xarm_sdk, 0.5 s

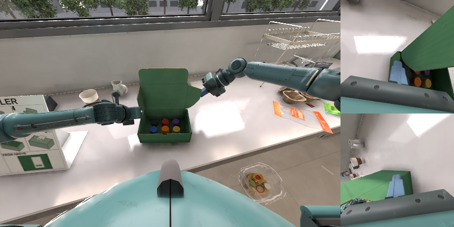R 572 -134 971, 13 64 -76, 7 -77 -64, 0. L 494 151 922, 66 -24 -71, -9 -97 24, 0. Base. Head 0 46. Camera 109 0 1323, 70 0 -72, 0 -100 0
right.set_servo_cartesian([571.7, -134.4, 971.0, -140.0, -8.0, -1.8])
right.set_gripper_position(0)
left.set_servo_cartesian([494.3, 150.5, 921.6, 160.9, -41.5, 7.6])
left.set_gripper_position(0)
base.move(0.0, 0.0, 0.0)
head.move(0.0, 45.8)

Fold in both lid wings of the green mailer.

right.set_servo_cartesian([514.8, -122.7, 968.8, -139.5, -19.5, -5.6])
right.set_gripper_position(3)
left.set_servo_cartesian([495.4, 152.1, 908.6, 161.4, -41.0, 7.5])
left.set_gripper_position(1)
base.move(0.1, 0.1, 0.0)
